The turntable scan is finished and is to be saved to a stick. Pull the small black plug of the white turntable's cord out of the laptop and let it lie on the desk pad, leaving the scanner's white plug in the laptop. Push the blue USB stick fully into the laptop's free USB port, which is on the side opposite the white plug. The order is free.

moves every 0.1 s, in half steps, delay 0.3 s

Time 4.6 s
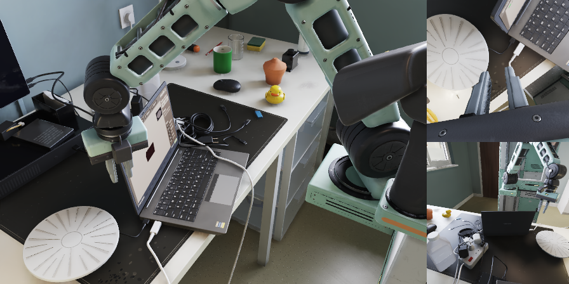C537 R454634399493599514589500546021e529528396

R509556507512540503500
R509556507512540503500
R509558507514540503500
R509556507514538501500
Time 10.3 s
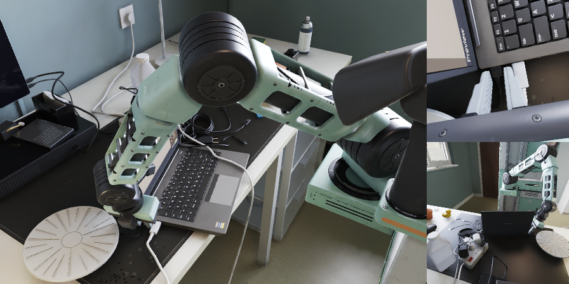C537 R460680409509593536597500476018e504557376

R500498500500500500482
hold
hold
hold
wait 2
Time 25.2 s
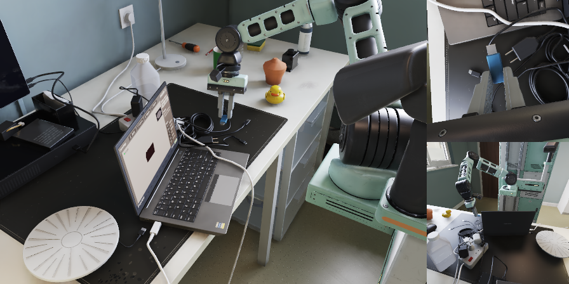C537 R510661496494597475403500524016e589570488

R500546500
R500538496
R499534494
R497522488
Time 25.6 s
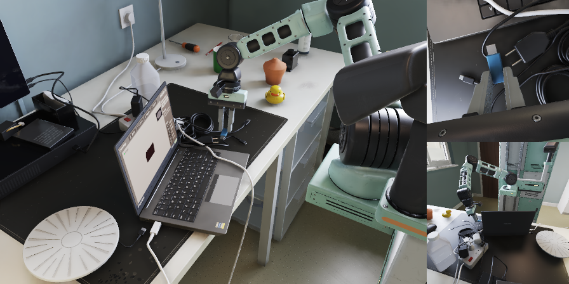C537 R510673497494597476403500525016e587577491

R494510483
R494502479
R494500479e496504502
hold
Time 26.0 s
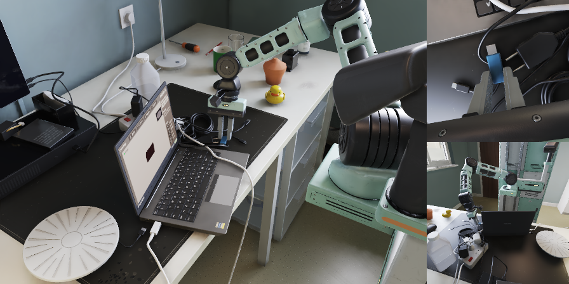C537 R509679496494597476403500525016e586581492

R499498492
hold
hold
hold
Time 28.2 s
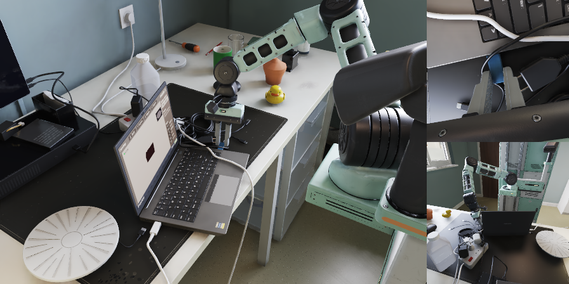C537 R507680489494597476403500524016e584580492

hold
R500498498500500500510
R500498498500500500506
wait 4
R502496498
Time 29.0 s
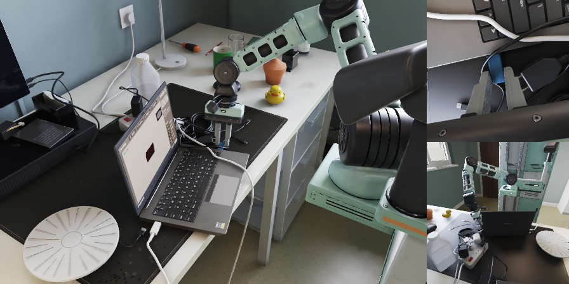C537 R507680489494597476403500525019e584580492

R502484504
R503466510500500500540
R508442517500500500540
R516422520500500500540
R532410527500500500540e544454478
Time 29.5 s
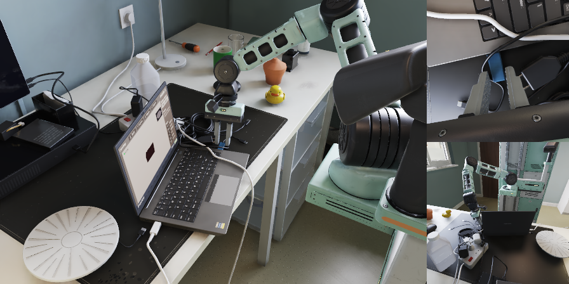C537 R508679489494597476403500525022e584579492

R545406532500500500540e550458477
R551414533500500500511e553462475
R549424531e546466476
R542442524e536476481
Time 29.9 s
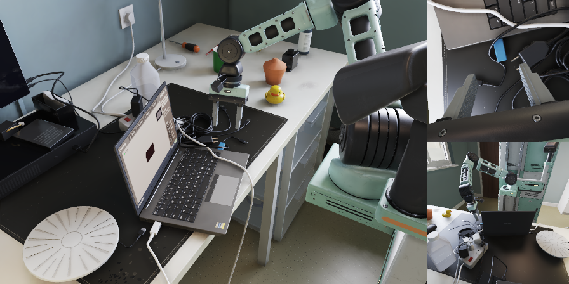C537 R512664494494597476403500525062e589572489

R531458517
R515476508
hold
hold
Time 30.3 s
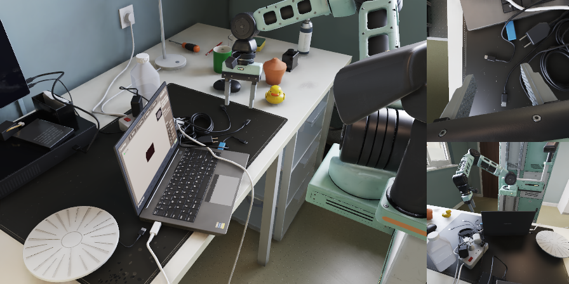C537 R521650500493597476403500525067e598565484

hold
hold
hold
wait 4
R502498498
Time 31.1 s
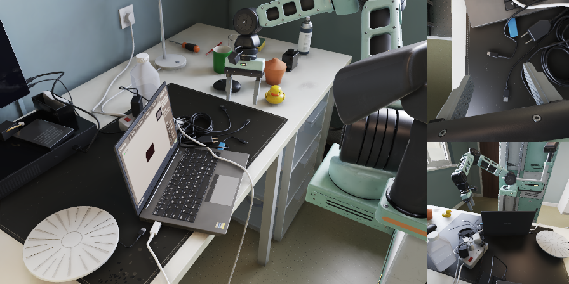C537 R522648501494597475403500525070e600564483

hold
hold
hold
hold
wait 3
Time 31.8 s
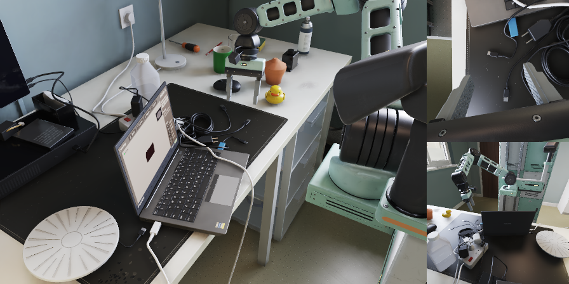C537 R522648501494597475403500525070e600564483

hold
hold
hold
hold
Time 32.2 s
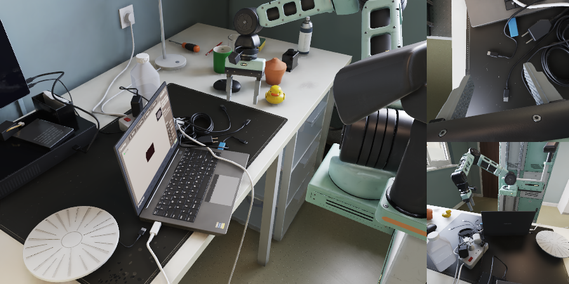C537 R522648501494597475403500525070e600564483

done
